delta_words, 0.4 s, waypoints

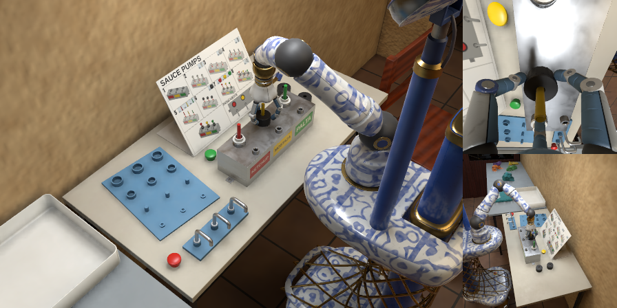R 92 1221 1357, 0 100 0, 37 0 -93, 53, tips 0 -34 146, 33 15 146, -29 17 146. Base. Camera 2153, -1 72 69, 100 1 0

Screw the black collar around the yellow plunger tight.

R left 1 down 1 near 1 ccw 36 open 14t500492500i504507500m495503500 B500500500
